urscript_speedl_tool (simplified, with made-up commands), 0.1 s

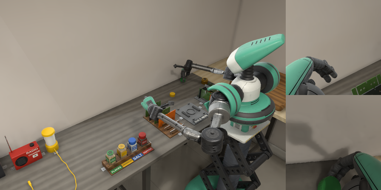R 344 1098 1886, -2 100 1, 6 -1 100, 36, tips 15 20 124, 24 71 126, 6 71 125, -10 40 63, -21 39 56. L 51 911 1238, 9 80 60, 45 50 -74, 60, tips 15 -9 124, 24 -84 126, 6 -84 125, -10 -40 66, -22 -39 60. Base. Camera 1130, 0 56 83, 100 0 0

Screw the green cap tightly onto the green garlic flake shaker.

right: speedl(in_tool([0.008, -0.079, -0.068, -0.38, 0.57, -0.80]), a=5)
right: rq_move(198)
right: set_thumb([0.000, 0.000, 0.000])
right: set_index([0.000, 0.000, 0.000])
right: set_middle([0.000, 0.000, 0.000])
right: set_ring([0.000, 0.000, 0.000])
right: set_little([0.000, 0.000, 0.000])
left: speedl(in_tool([0.000, 0.000, 0.000, 0.00, 0.00, 0.00]), a=5)
left: rq_move(97)
left: set_thumb([0.000, 0.000, 0.000])
left: set_index([0.000, 0.000, 0.000])
left: set_middle([0.000, 0.000, 0.000])
left: set_ring([0.000, 0.000, 0.000])
left: set_little([0.000, 0.000, 0.000])
set_base([0.000, 0.000, 0.00])
